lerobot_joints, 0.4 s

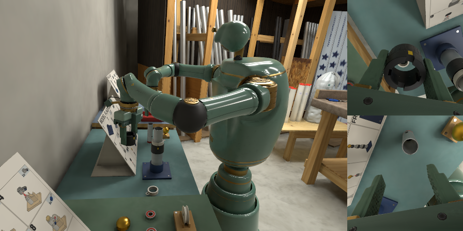R joints 97 44 -91 111 -126 107 77, 461 -184 199, -1 0 -100, -70 -72 1, 62. L joints 92 37 -80 92 123 -118 62, 535 188 214, 1 0 -100, -54 -84 0, 48. Torso joints 288. Base. Camera 433 919 575, -8 -94 -33, -100 6 7
{"right_j1.pos": 97.2, "right_j2.pos": 44.1, "right_j3.pos": -90.8, "right_j4.pos": 111.0, "right_j5.pos": -126.2, "right_j6.pos": 107.4, "right_j7.pos": 76.8, "right_grip.pos": 56, "left_j1.pos": 91.7, "left_j2.pos": 36.7, "left_j3.pos": -79.7, "left_j4.pos": 92.3, "left_j5.pos": 123.3, "left_j6.pos": -117.6, "left_j7.pos": 61.7, "left_grip.pos": 44, "t1.pos": 288.0, "forward.pos": 0.0, "left.pos": 0.0, "turn_left.pos": 0.0}

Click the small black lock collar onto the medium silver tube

{"right_j1.pos": 97.2, "right_j2.pos": 44.1, "right_j3.pos": -90.8, "right_j4.pos": 111.0, "right_j5.pos": -126.3, "right_j6.pos": 107.4, "right_j7.pos": 76.9, "right_grip.pos": 56, "left_j1.pos": 97.9, "left_j2.pos": 32.6, "left_j3.pos": -78.6, "left_j4.pos": 105.2, "left_j5.pos": 135.7, "left_j6.pos": -125.1, "left_j7.pos": 48.0, "left_grip.pos": 35, "t1.pos": 288.0, "forward.pos": 0.0, "left.pos": -0.1, "turn_left.pos": 0.0}
